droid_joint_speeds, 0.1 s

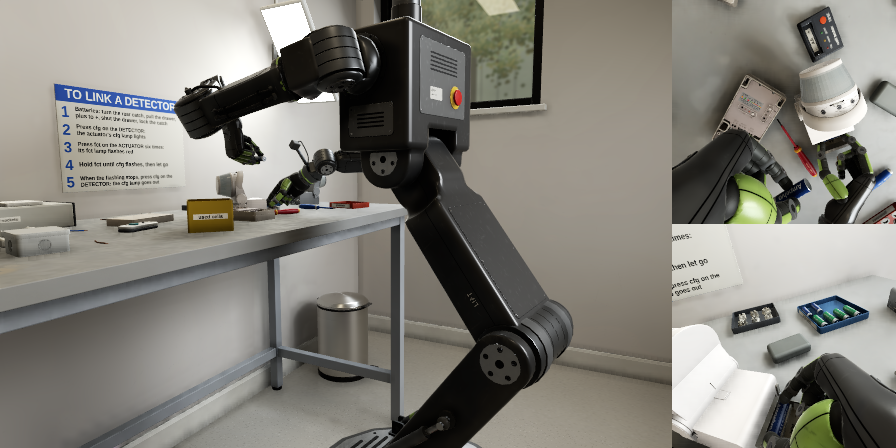R joints 48 42 -66 100 18 -48 113, 586 -112 880, 33 63 -71, 89 -46 0, 19, tips 16 23 124, 16 72 125, 7 43 73, -10 40 64, -21 39 58. L joints 74 18 -58 73 88 -93 131, 534 -22 1022, -17 -89 -42, -8 -42 91, 1, tips 15 -35 124, 16 -58 125, 6 -45 62, -10 -43 56, -22 -42 51. Torso joints 426. Base. Camera -519 903 988, 63 -77 -12, -77 -63 -1

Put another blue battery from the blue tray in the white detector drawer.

[0.03, 0.02, 0.02, 0.07, 0.04, -0.08, -0.02, 0.69, -0.001, -0.009, -0.001, 0.000, 0.000, 0.000, 0.000, 0.000, 0.000, 0.000, 0.000, 0.000, 0.000, 0.000, 0.000, 0.00, 0.01, 0.00, 0.02, 0.00, 0.00, 0.01, 1.00, 0.000, 0.000, 0.000, 0.000, 0.000, 0.000, 0.000, 0.000, 0.000, 0.000, 0.000, 0.000, 0.000, 0.000, 0.000, 0.000, 0.000, 0.000, 0.00]
